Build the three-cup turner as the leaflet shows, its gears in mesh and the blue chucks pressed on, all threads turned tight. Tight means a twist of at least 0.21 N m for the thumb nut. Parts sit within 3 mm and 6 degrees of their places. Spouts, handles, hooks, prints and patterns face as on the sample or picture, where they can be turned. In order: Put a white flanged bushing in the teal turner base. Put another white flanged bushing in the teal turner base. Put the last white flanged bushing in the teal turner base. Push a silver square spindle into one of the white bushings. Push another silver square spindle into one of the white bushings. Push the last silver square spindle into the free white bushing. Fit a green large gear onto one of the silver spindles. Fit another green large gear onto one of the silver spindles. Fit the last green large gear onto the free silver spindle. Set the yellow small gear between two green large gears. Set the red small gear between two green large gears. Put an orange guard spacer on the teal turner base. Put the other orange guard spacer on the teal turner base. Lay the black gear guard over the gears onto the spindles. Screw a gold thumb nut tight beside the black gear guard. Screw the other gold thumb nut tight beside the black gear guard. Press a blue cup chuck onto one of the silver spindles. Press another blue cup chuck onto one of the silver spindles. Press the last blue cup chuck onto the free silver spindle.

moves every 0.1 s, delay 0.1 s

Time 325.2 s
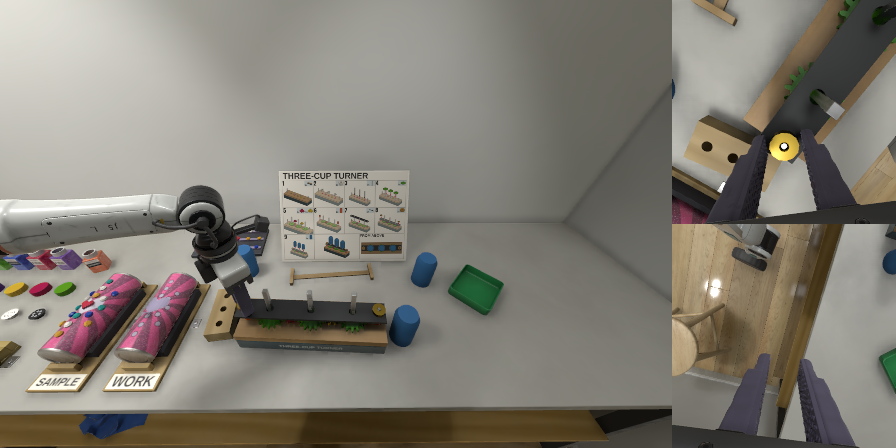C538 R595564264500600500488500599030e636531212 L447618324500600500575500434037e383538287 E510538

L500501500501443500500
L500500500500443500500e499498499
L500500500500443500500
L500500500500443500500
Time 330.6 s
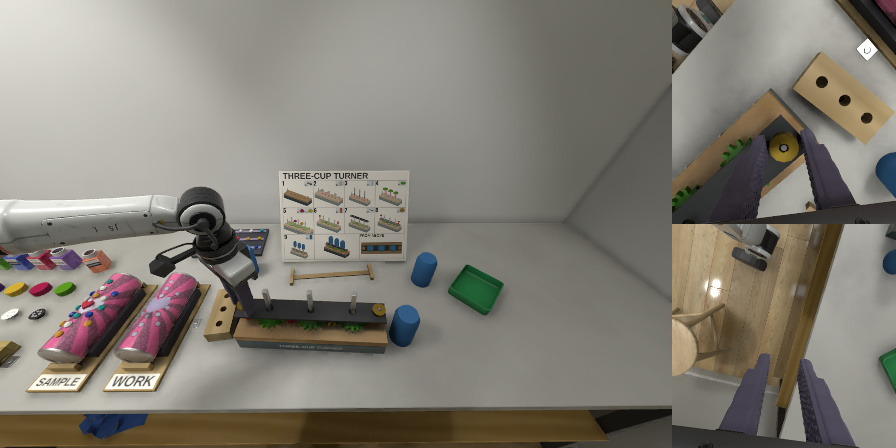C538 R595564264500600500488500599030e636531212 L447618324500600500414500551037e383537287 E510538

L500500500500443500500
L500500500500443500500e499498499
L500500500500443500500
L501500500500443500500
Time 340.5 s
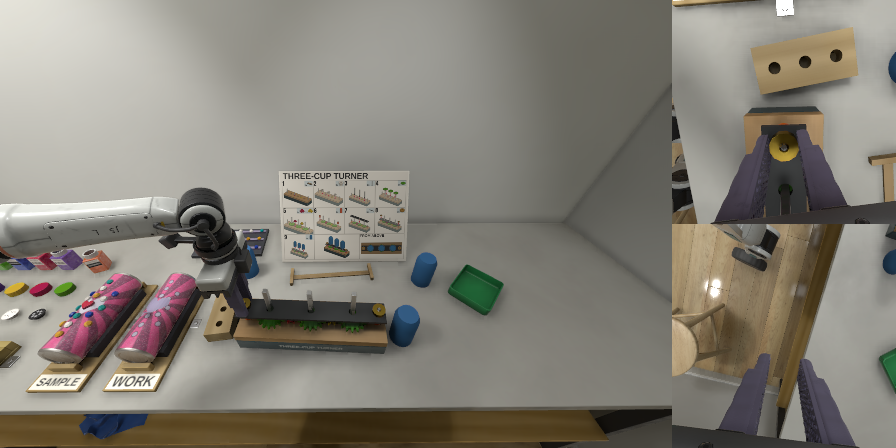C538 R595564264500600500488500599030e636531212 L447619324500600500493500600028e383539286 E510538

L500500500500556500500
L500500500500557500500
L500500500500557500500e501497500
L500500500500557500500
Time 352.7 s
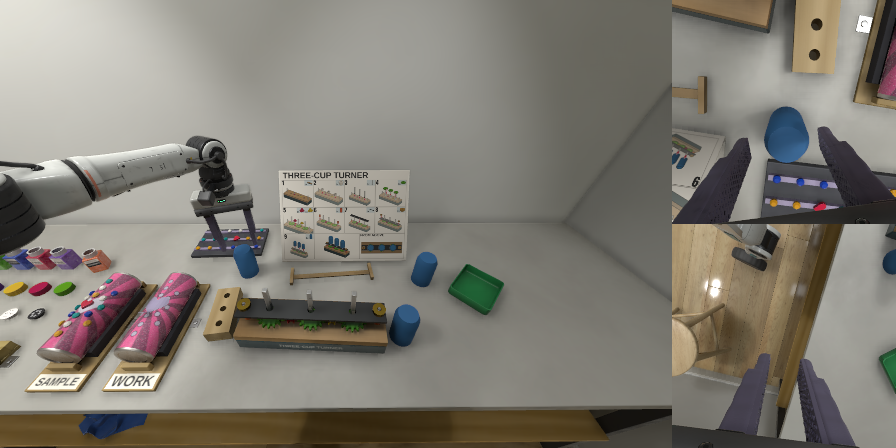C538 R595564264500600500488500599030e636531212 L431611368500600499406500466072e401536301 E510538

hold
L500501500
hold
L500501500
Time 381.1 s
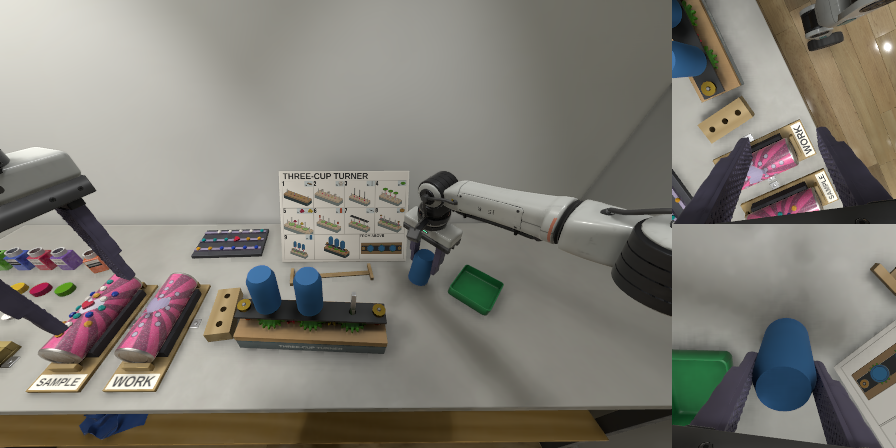C538 R562622360516598512439500580057e586541287 L422564293500600500470500404069e366531256 E510538

R467470476499498500500
R467470477499498500500
R468471477499498500500
R467471477
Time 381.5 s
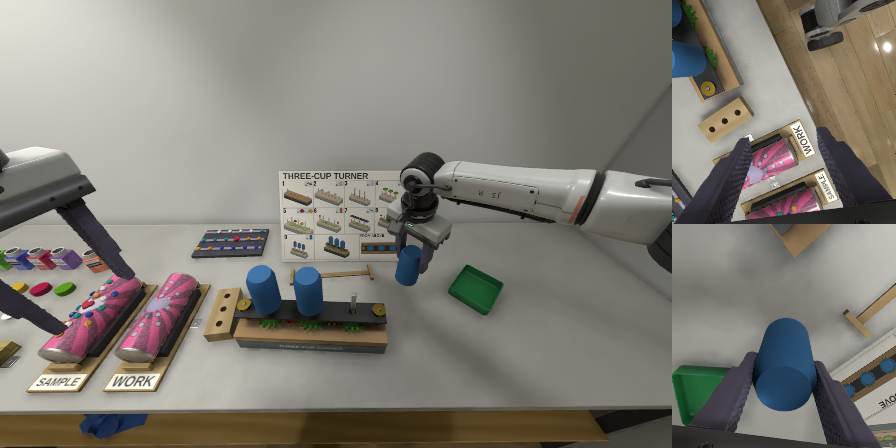C538 R548608349516598513437501577057e587531286 L422564293500600500470500404069e366531256 E510538

R467471477499498500500
R467470477
R468471477499498501500
R469472478
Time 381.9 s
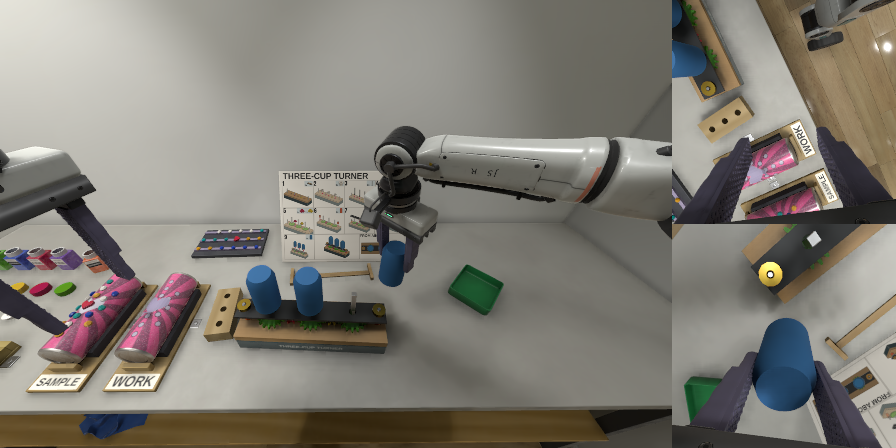C538 R533595339516598513435501576057e583523286 L422564293500600500470500404069e366531256 E510538

R472474480499498500500
R480481485
R487489491500499500500
R494495496 L501500500
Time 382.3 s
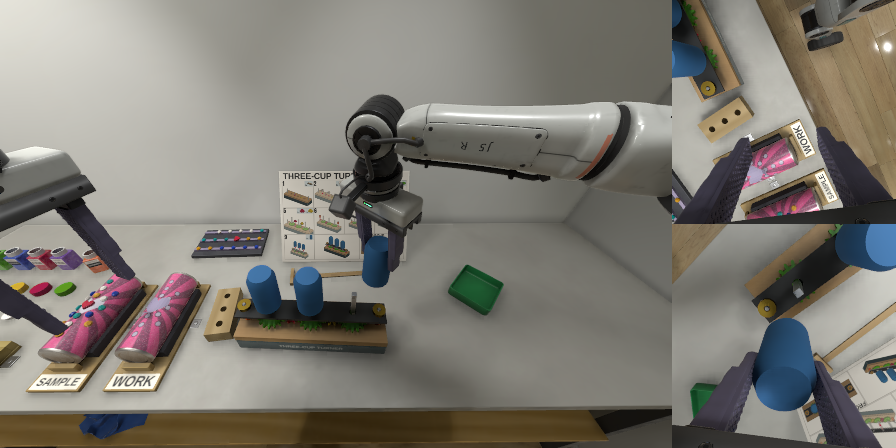C538 R522585331516598512433501574057e578517286 L422564293500600500470500404069e366531256 E510538

hold
hold
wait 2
R497501498
R493502495
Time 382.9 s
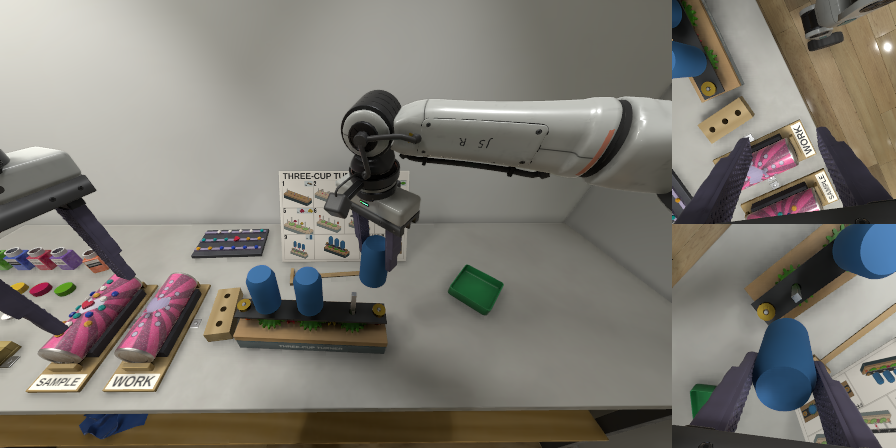C538 R521584330515598512432501574057e577516286 L422564293500600500470500404069e366531256 E510538

R486502490
R482503487
R482504487
R484504489
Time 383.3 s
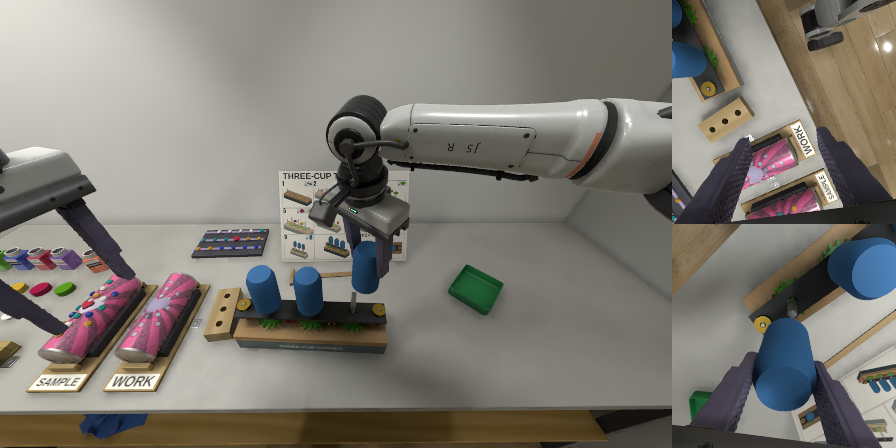C538 R516585326515598512432501574057e574516287 L422564293500600500470500404069e366531256 E510538

R490505492
R495506496
R498507499
R500506500
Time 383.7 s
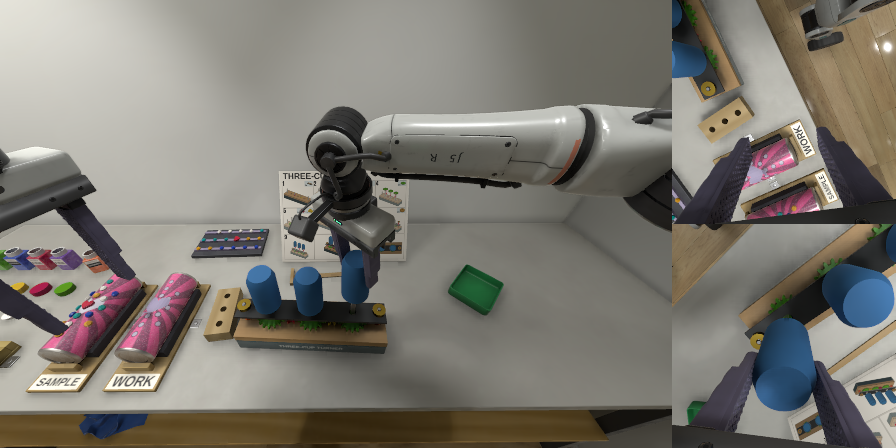C538 R511588323515598512432501574057e571517288 L422564293500600500470500404069e366531256 E510538

R501504500
R501502500
R500501500
hold
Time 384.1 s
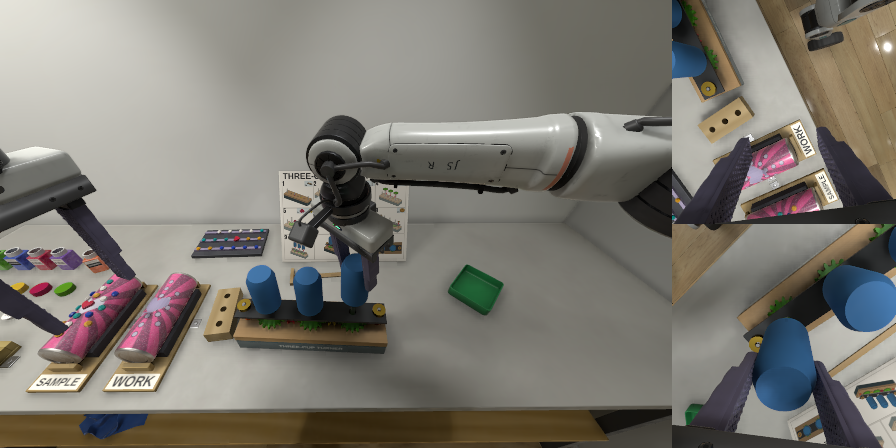C538 R511589323515598512432501574057e571518288 L422564293500600500470500404069e366531256 E510538

hold
hold
R500503500
R500506500
R500511500
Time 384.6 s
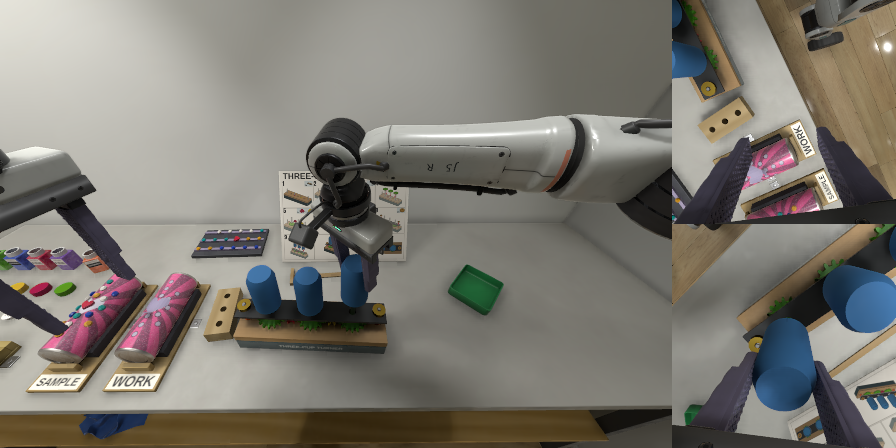C538 R511591323515598512432501574057e571518288 L422564293500600500470500404069e366531256 E510538

R500515500
R500517500
R500516500
R500513500
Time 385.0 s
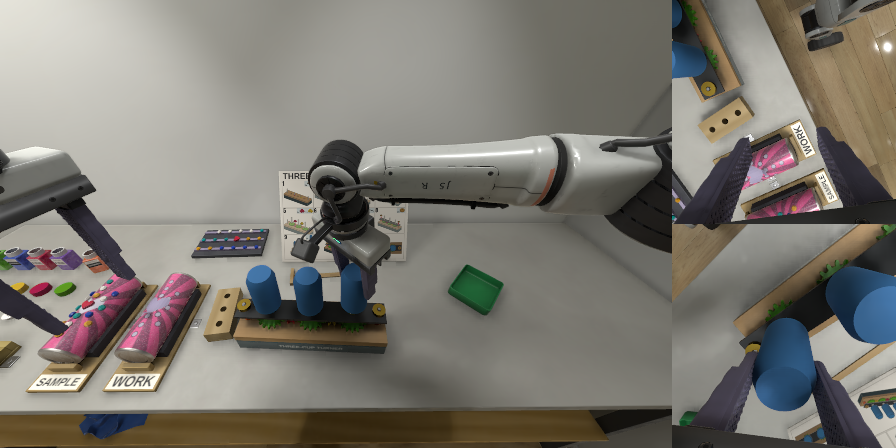C538 R511597323515598512432501574057e571521289 L422564293500600500470500404069e366531256 E510538

R500510500e500501500
R500508500
R501510500
R501513500 L500500501
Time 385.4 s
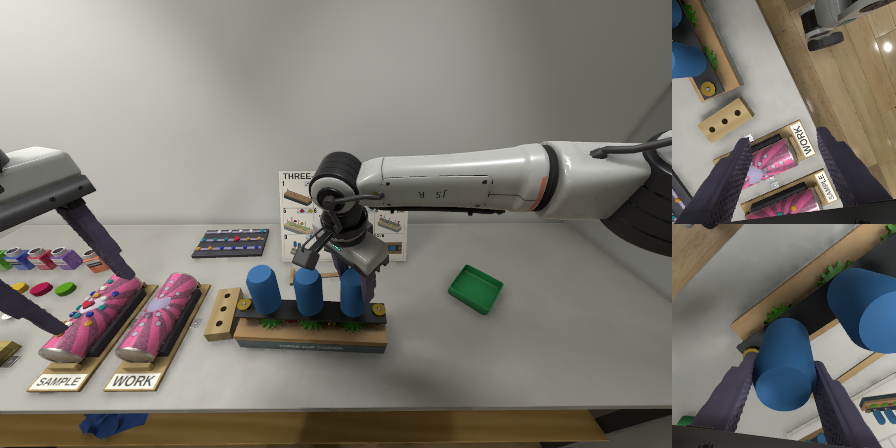C538 R511600323515598513432501574057e571522290 L422564293500600500470500404069e366531257 E510538

R502515501
R502516501
R502517501
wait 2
R502516500
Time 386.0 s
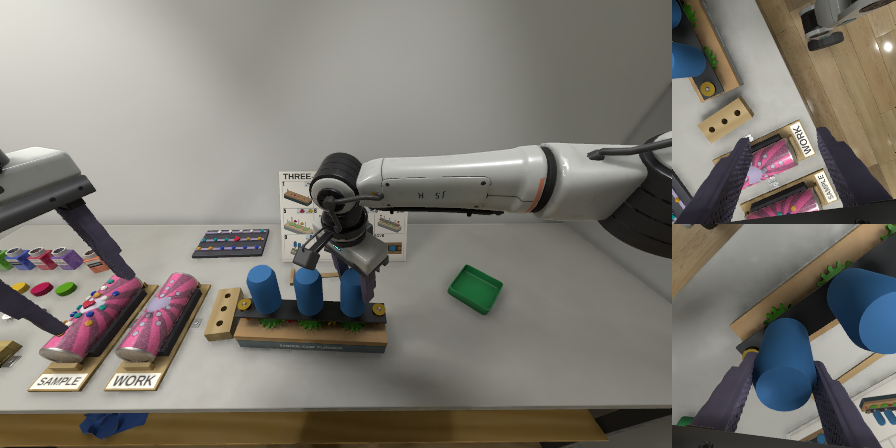C538 R511600324515598513432501574057e571523290 L422564293500600500470500404069e366531257 E510538

R502514500
R502510500
R502506500
R501501500
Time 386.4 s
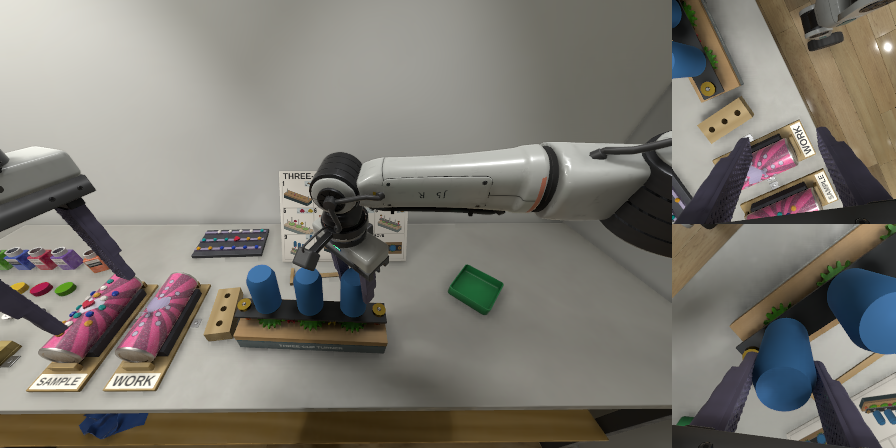C538 R511600323515598513432501574057e571522289 L422564293500600500470500404069e366531256 E510538

R501498500
R501496500
R500495500
R500496500
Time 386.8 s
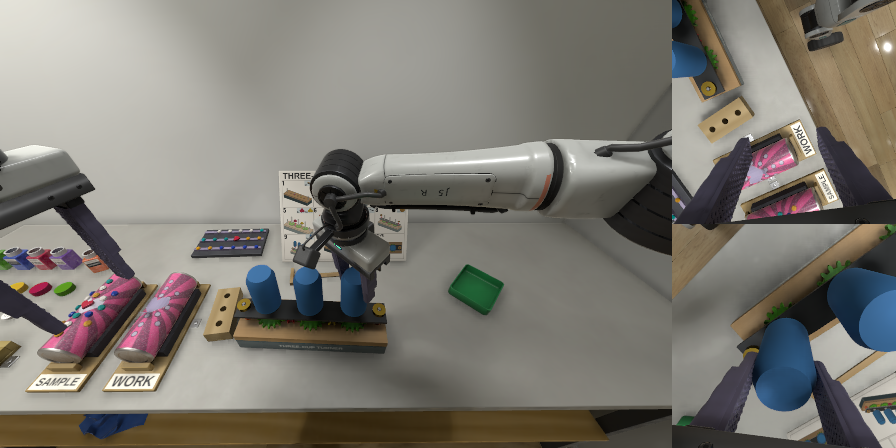C538 R511599323515598512432501574057e571522289 L422564293500600500470500404069e366531256 E510538

hold
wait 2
R500501500
R500503500
R500504500
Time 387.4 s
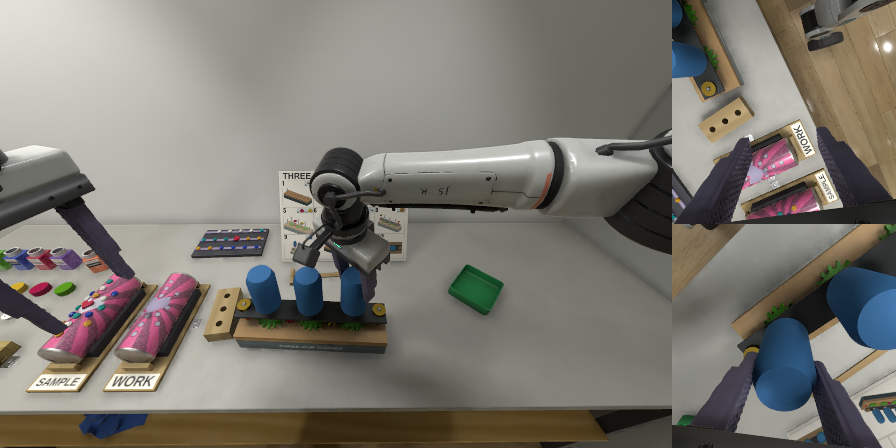C538 R511599323515598512432501574057e571522289 L422564293500600500470500404069e366531256 E510538

R500504500
hold
hold
hold
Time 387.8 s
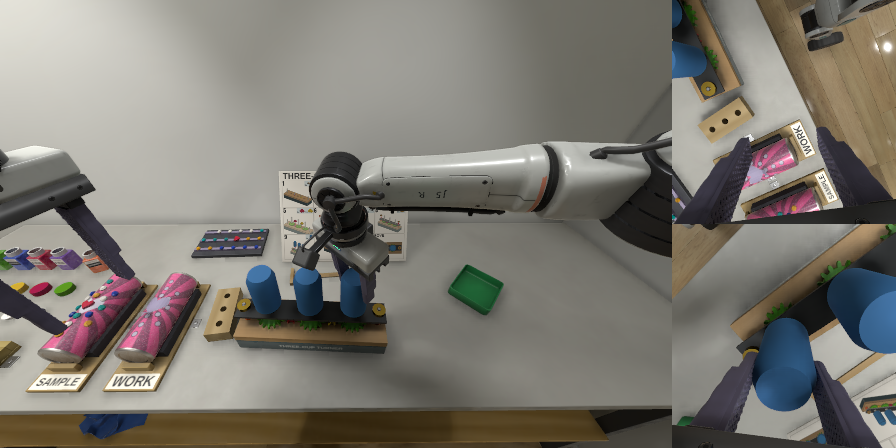C538 R511600323515598512432501574057e571522289 L422564293500600500470500404069e366531256 E510538

hold
R501502500500500500513
hold
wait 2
R500500500
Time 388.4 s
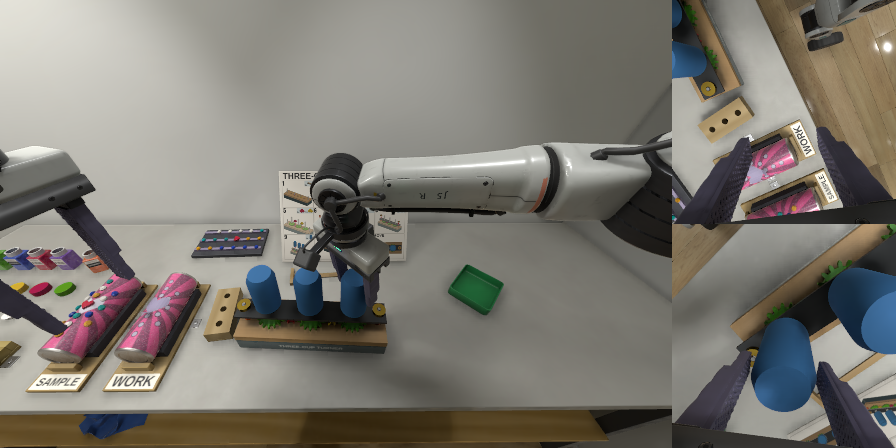C538 R511600323515598512432501574070e571522289 L422564293500600500470500404069e366531256 E510538

hold
R499495500
R499488500
R500476500
R501463499
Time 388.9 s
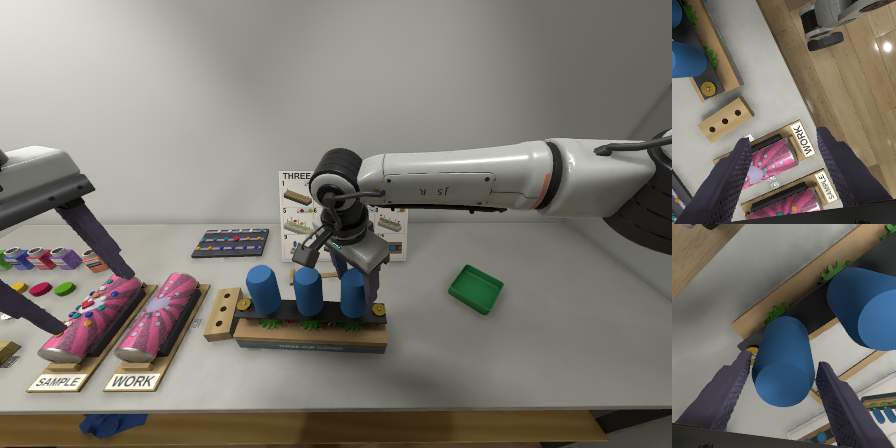C538 R511598323515598513432501574070e571521289 L422564293500600500470500404069e366531256 E510538

R503455497500500500521
R506451495499500501500
R511455490
R518464484498500501500
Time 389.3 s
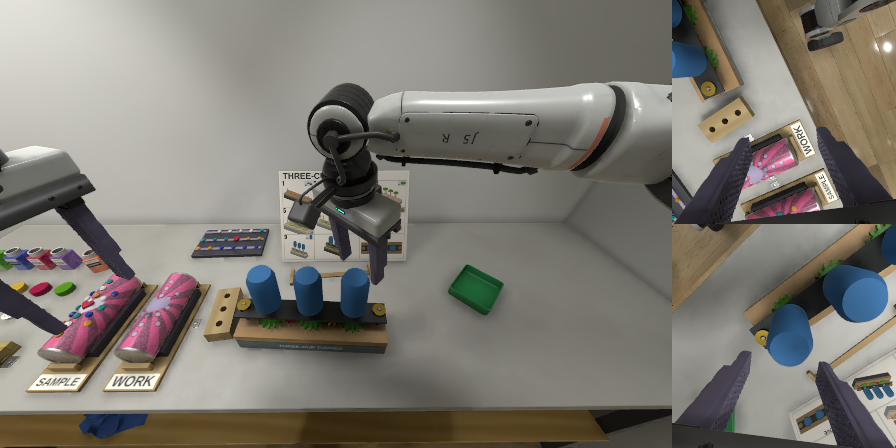C538 R513579322514598512432501574070e573513286 L422564293500600500470500404069e366531256 E510538

R526477476497500502500
R533490469497500502500
R538498466498500502500e545498480
R540500464497500502500
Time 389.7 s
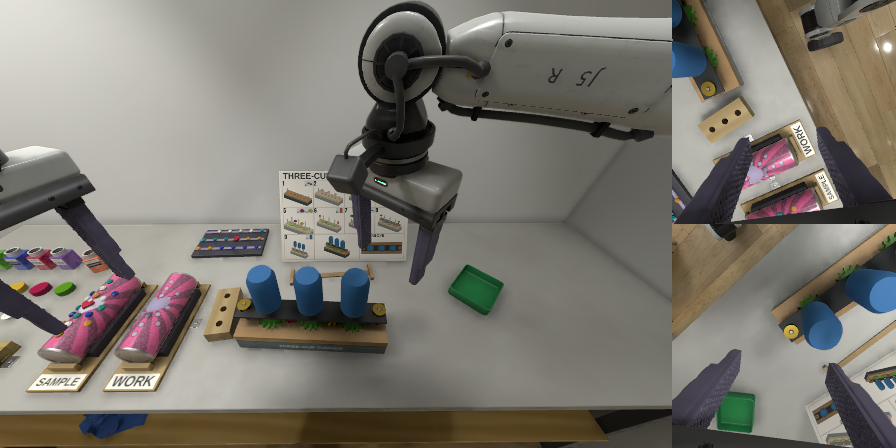C538 R524568312512599509432501573091e586508280 L422564293500600500470500404069e366531256 E510538

R535501467497500502500
R527501475497501502500
R517501484
R507501493
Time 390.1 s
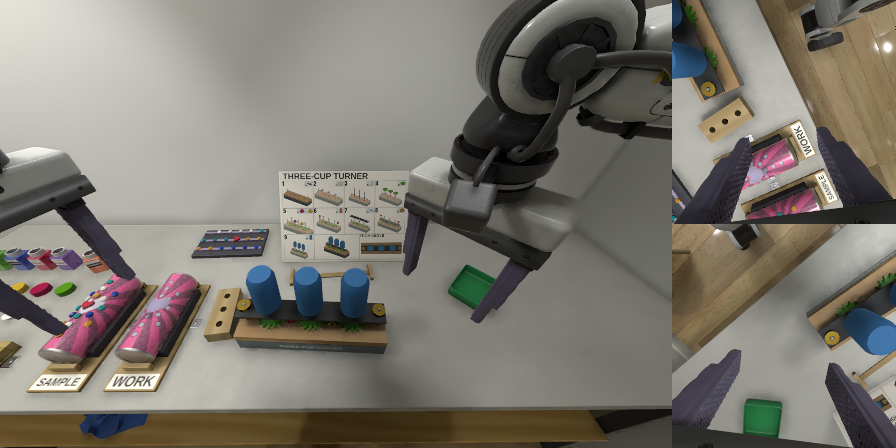C538 R539568298508599507432500574091e604510270 L422564293500600500470500404069e366531256 E510538

hold
hold
hold
hold
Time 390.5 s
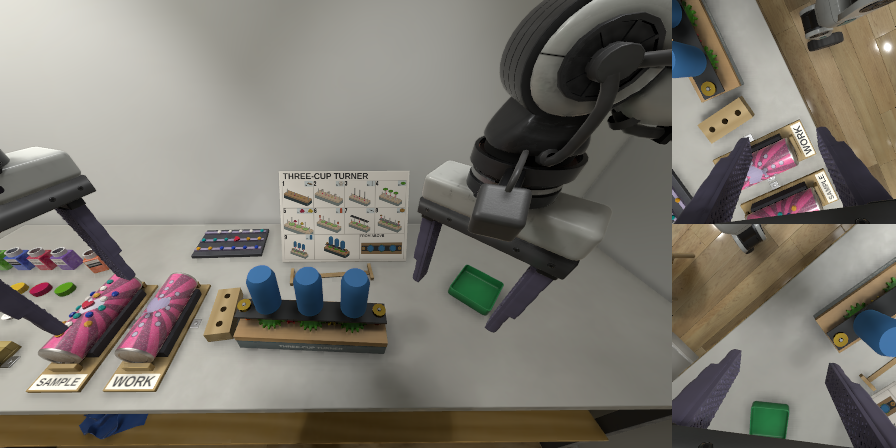C538 R541568296508600506433501574091e606510269 L422564293500600500470500404069e366531256 E510538

hold
hold
hold
hold
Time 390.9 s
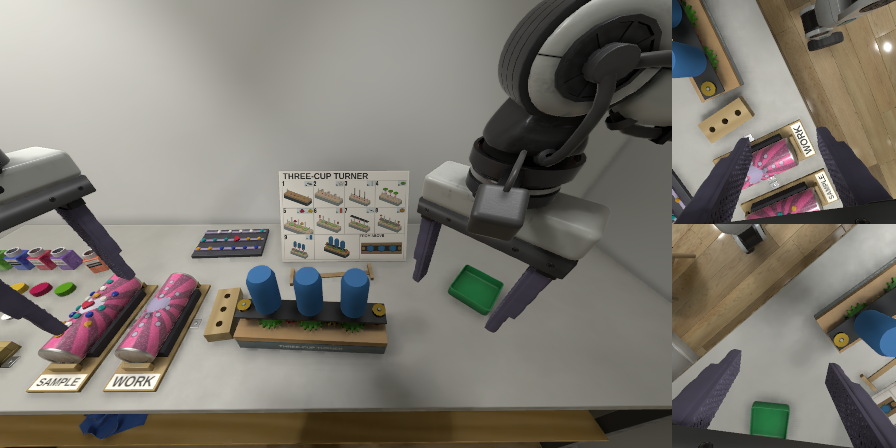C538 R541568296508600506433501574091e606510269 L422564293500600500470500404069e366531256 E510538

hold
hold
hold
hold
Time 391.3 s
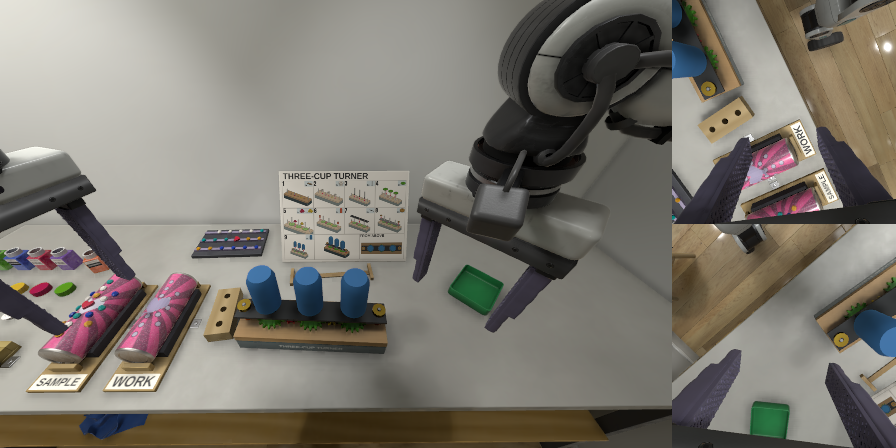C538 R541568296508600506433501574091e606510269 L422564293500600500470500404069e366531256 E510538

done
